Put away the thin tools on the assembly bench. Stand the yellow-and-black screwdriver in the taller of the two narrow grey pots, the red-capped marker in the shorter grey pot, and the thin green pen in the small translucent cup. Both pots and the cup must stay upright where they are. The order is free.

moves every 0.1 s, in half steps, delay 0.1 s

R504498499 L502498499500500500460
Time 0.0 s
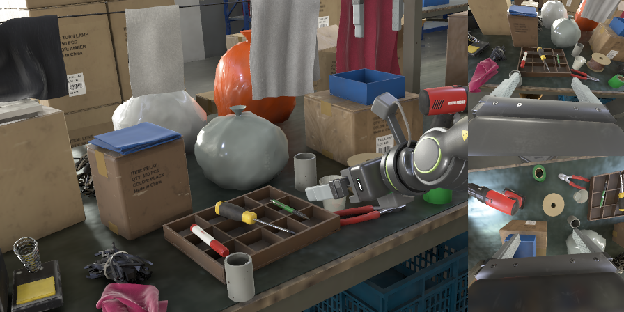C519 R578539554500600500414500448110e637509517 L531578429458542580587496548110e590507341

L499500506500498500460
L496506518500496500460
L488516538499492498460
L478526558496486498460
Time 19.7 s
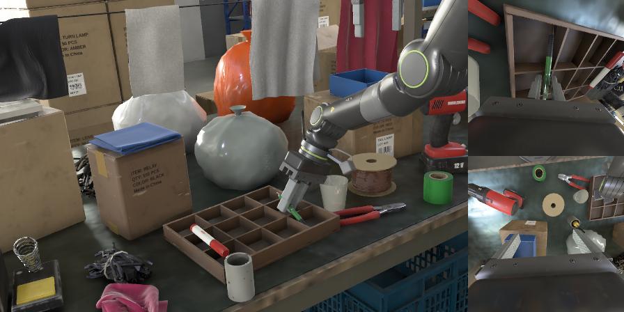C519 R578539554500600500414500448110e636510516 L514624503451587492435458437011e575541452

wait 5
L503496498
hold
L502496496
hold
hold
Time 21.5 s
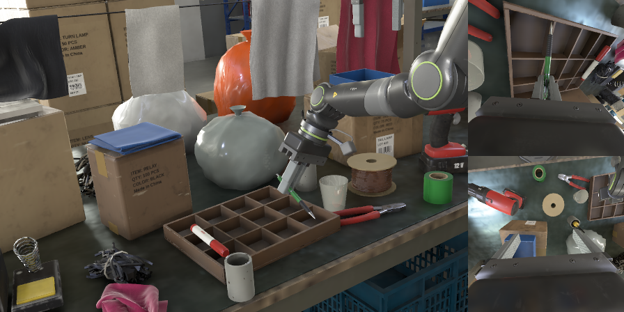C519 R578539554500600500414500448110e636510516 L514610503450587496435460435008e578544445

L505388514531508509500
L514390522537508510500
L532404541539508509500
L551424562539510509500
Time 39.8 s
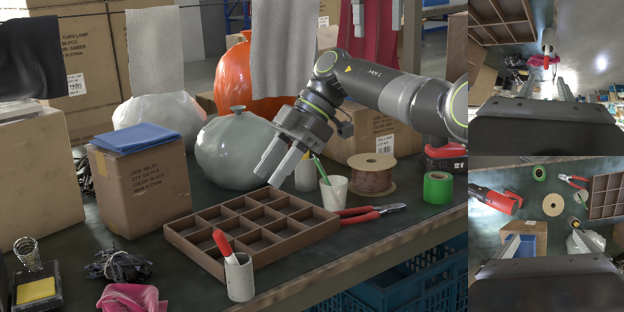C519 R578539554500600500414500448110e636509516 L503582448437573473540500408045e574545399

hold
hold
hold
hold
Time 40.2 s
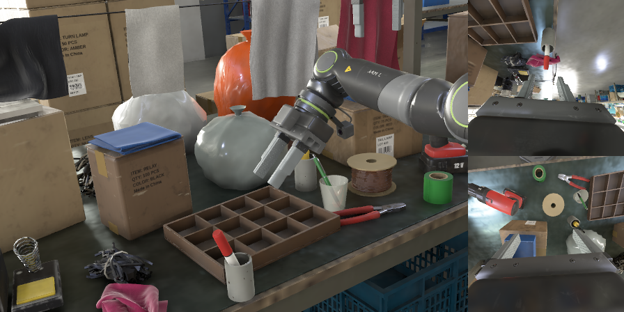C519 R578539554500600500414500448110e636509516 L503582448437573473540500408045e574545399

done
